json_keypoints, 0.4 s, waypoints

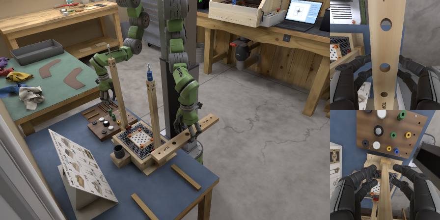R 387 -54 897, -4 15 -99, -97 -25 0, 34, tips 19 -25 146, 18 25 146, -18 25 147, -18 -25 146. L 324 517 954, 0 0 -100, 0 100 0, 47, tips 18 32 146, 18 -32 146, -18 -32 146, -18 32 146. Base. Camera 865 1052 1663, -50 -63 -60, -75 66 -6
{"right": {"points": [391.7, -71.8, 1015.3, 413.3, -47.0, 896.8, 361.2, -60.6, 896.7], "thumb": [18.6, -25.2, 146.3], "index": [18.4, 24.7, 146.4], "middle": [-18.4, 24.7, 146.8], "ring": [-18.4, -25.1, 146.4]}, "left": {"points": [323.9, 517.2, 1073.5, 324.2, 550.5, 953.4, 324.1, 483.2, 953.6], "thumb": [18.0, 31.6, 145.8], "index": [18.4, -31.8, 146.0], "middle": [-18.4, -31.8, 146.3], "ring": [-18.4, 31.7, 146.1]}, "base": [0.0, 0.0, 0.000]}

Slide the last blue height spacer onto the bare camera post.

{"right": {"points": [333.1, -69.3, 879.4, 345.5, -38.3, 761.0, 300.5, -68.6, 760.8], "thumb": [18.6, -25.9, 146.2], "index": [18.4, 24.5, 146.3], "middle": [-18.4, 25.0, 146.9], "ring": [-18.4, -24.6, 146.6]}, "left": {"points": [323.9, 517.1, 1074.1, 324.2, 543.0, 954.1, 324.2, 490.6, 954.2], "thumb": [18.1, 6.6, 137.8], "index": [20.4, 5.2, 131.0], "middle": [-16.4, 4.3, 133.3], "ring": [-16.4, -4.3, 133.1]}, "base": [0.0, -0.1, 0.000]}
